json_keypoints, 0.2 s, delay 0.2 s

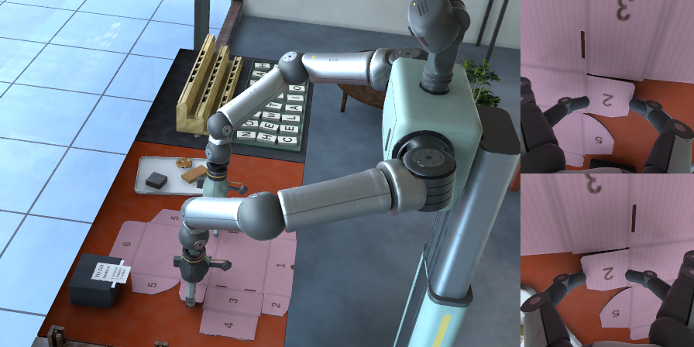R 572 -162 17, 1 13 -99, 0 99 13, 53, tips 0 -39 132, 23 103 129, 0 32 131, -23 103 129. L 574 143 18, 0 -13 -99, -1 99 -13, 54, tips 0 40 132, 23 -103 129, 0 -32 130, -23 -103 129. Base. Camera 367 1333 1344, 4 -80 -60, -99 -11 8
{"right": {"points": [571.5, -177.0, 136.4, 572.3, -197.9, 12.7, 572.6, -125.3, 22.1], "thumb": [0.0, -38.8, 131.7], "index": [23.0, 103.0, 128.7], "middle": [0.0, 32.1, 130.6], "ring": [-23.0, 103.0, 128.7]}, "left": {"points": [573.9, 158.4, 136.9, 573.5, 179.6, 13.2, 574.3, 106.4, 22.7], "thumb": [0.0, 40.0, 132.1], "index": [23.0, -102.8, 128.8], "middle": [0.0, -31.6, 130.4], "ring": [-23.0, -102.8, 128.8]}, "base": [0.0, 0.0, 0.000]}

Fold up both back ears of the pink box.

{"right": {"points": [570.0, -181.6, 170.3, 571.0, -163.5, 47.9, 570.9, -107.6, 71.0], "thumb": [0.0, -28.7, 130.2], "index": [23.0, 102.6, 128.2], "middle": [0.0, 31.7, 130.2], "ring": [-23.0, 102.6, 128.2]}, "left": {"points": [571.2, 163.4, 169.6, 571.5, 145.3, 47.0, 571.7, 88.5, 70.9], "thumb": [0.0, 28.0, 130.8], "index": [23.0, -102.9, 128.6], "middle": [0.0, -31.9, 129.9], "ring": [-23.0, -102.9, 128.6]}, "base": [-0.1, 0.0, 0.000]}
